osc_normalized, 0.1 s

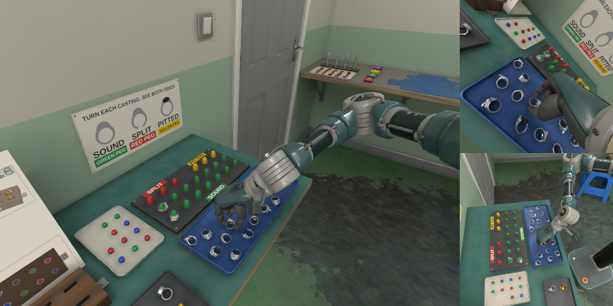R 516 -131 20, 0 0 -100, 100 6 0, 11, tips 15 29 125, 15 66 127, 7 44 74, -10 40 66, -21 39 59. Base. Camera 322 292 550, 35 -76 -55, -90 -43 1

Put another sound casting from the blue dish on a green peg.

[0.000, 0.000, 0.000, 0.000, 0.000, 0.000, 1.00, -0.001, 0.010, 0.001, -0.001, 0.010, -0.004, 0.000, 0.000, 0.000, 0.000, 0.000, 0.000, 0.000, 0.000, 0.000, 0.000, 0.000, 0.000]
